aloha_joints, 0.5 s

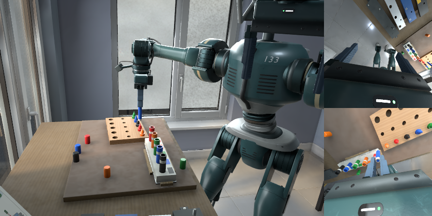R joints 105 79 -96 126 -83 96 -91, 344 -325 198, 0 -1 -100, -66 -75 1, 13. L joints 138 27 -124 66 -49 101 -150, 508 225 423, 0 0 -100, 0 -100 0, 110. Torso joints 380. Base. Camera 950 371 509, -68 -65 -34, -70 71 4
[2.413, 0.476, -2.158, 1.145, -0.862, 1.769, -2.624, 1.00, 1.841, 1.373, -1.678, 2.202, -1.446, 1.676, -1.594, 0.12, 0.380, 0.000, 0.000, 0.000]

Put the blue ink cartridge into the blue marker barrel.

[2.414, 0.476, -2.158, 1.144, -0.862, 1.769, -2.624, 1.00, 1.886, 0.922, -1.722, 2.074, -1.366, 1.566, -1.287, 0.08, 0.380, 0.000, 0.000, 0.000]
